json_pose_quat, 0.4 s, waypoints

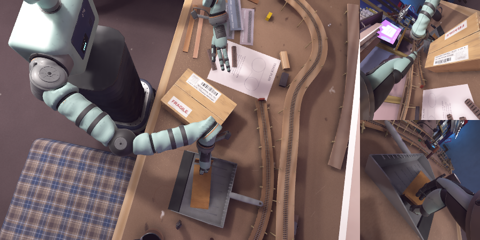R 613 -393 32, 0 -5 -100, 5 -100 5, 24, tips 13 21 105, 18 58 105, 4 58 105. L 604 8 184, 26 -11 -96, -31 93 -19, 24, tips 46 -87 62, 22 -118 85, 3 -129 86. Camera 521 -448 974, -3 22 -97, 99 16 0
{"right": {"position": [0.613, -0.393, 0.032], "rotation": [0.027, 0.999, 0.023, 0.001], "gripper": 0.024, "thumb": [0.013, 0.021, 0.105], "index": [0.018, 0.058, 0.105], "middle": [0.004, 0.058, 0.105]}, "left": {"position": [0.604, 0.008, 0.184], "rotation": [0.120, -0.167, 0.976, -0.075], "gripper": 0.024, "thumb": [0.046, -0.087, 0.062], "index": [0.022, -0.118, 0.085], "middle": [0.003, -0.129, 0.086]}}

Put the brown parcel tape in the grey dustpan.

{"right": {"position": [0.613, -0.398, 0.095], "gripper": 0.025, "middle": [0.004, 0.057, 0.105]}, "left": {"index": [0.022, -0.120, 0.082]}}
